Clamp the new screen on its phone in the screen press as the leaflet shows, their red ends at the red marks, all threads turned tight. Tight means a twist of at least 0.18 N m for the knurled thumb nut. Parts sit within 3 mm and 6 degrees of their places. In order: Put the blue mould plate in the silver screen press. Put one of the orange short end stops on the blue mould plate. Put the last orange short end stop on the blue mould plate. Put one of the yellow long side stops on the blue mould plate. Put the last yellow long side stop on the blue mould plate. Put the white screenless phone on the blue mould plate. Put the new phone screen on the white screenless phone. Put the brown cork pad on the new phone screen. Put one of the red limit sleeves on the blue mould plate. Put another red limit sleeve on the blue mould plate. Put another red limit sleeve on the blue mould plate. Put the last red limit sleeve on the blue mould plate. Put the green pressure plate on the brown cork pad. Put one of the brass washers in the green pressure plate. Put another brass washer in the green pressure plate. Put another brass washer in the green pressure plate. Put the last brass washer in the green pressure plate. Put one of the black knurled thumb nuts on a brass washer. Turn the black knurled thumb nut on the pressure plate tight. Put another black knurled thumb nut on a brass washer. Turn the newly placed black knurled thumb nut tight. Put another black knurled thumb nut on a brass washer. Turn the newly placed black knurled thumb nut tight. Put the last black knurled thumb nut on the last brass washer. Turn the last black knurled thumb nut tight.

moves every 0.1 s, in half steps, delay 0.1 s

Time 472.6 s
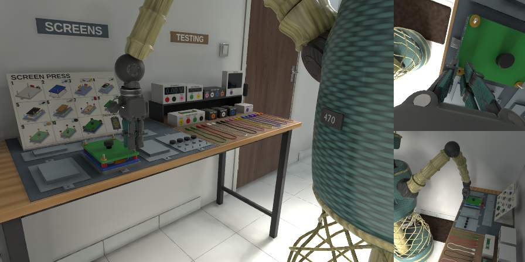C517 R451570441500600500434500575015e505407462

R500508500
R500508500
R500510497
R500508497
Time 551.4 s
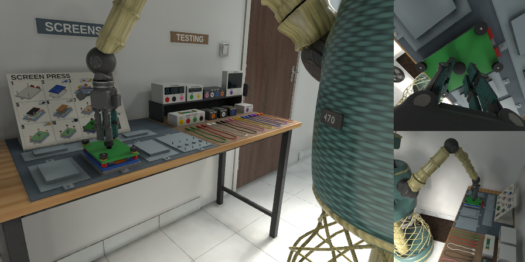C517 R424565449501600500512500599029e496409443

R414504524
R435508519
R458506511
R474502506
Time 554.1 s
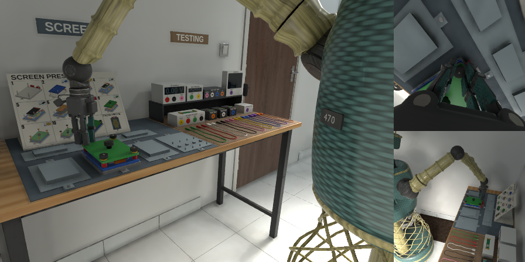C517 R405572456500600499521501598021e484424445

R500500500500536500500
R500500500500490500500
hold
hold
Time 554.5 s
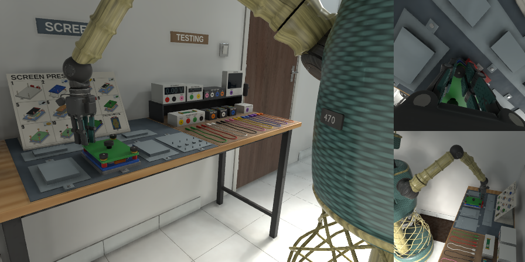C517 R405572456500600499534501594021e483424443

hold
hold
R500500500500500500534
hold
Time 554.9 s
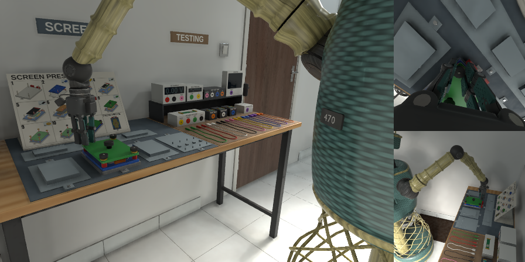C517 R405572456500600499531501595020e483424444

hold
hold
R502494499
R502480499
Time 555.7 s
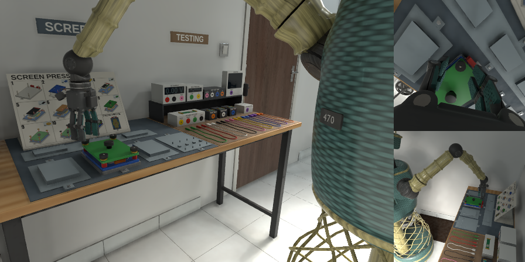C517 R407565454500600499531501595054e487418442

R585450452
R588454452
R586456454502500499500
R580458456
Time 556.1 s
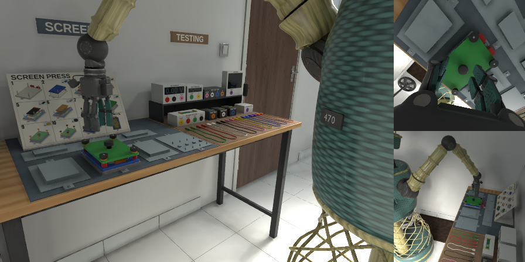C517 R425554444499600499531501595054e500403436

R573462459
R559470468
R545478476
R529486485
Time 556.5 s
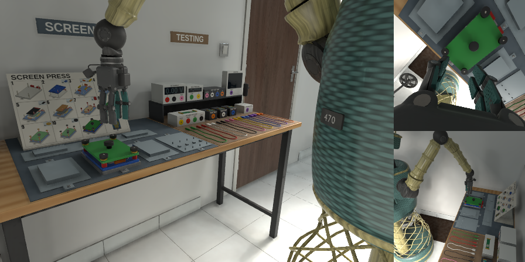C517 R439547437499600500531500595054e512392429

R517492489
hold
hold
hold
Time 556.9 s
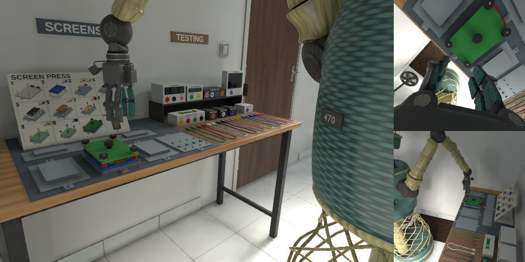C517 R444544433500600500531500595054e516390427

hold
hold
hold
hold
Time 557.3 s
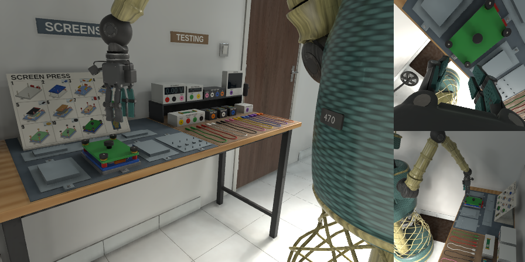C517 R444544433500600500531500595054e516390428

hold
hold
hold
hold
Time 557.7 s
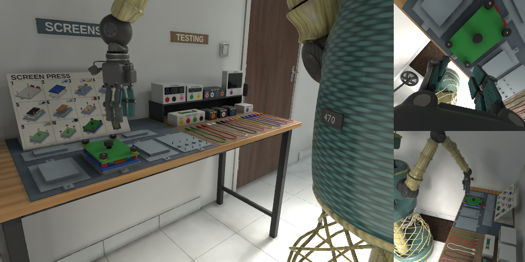C517 R444544433500600500531500595054e516390428

done
